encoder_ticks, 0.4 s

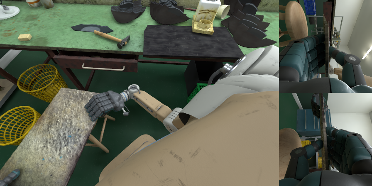R joints 11 5 71 -76 85 75, 445 -4 622, 9 99 12, 1 -12 99, 2, tips 0 -18 179, 43 9 183, 14 9 183, -14 9 183, -43 9 183. L joints -9 42 69 146 -79 60, 395 365 622, 53 -85 2, 0 3 100, 2, tips 0 17 179, 43 -10 183, 14 -10 183, -14 -10 183, -43 -10 183. Torso joints 316. Camera 108 -41 1197, 40 -34 -85, -65 -76 1
2172,2109,2852,1185,3020,2901,2,0,-18,179,43,9,183,14,9,183,-14,9,183,-43,9,183,1951,2525,2832,3711,1145,2735,2,0,17,179,43,-10,183,14,-10,183,-14,-10,183,-43,-10,183,316

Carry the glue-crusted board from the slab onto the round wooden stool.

2173,2112,2897,1181,3013,2918,0,0,5,169,43,-2,178,14,-1,178,-14,0,179,-43,-1,178,1952,2536,2856,3735,1154,2722,0,0,-5,168,43,1,179,14,1,179,-14,1,179,-43,1,179,271
